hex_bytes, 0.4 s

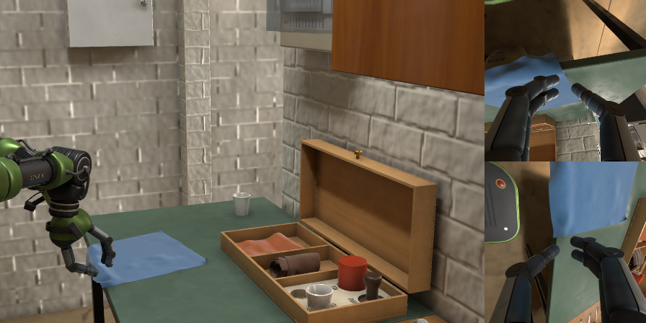R -311 528 1293, 42 86 30, 70 -52 49, 17, tips 0 -17 146, 12 16 147, -12 16 147. L -416 527 1552, 45 87 21, -16 -16 97, 18, tips 0 18 145, 12 -17 147, -12 -17 146. Base. Camera 586, 0 23 97, 100 0 0

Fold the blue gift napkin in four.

80681C7F78417DB84DB6080078080880088580180087A8047CF8347ED7EB7FB713B7880087680180079280680078B800800800800
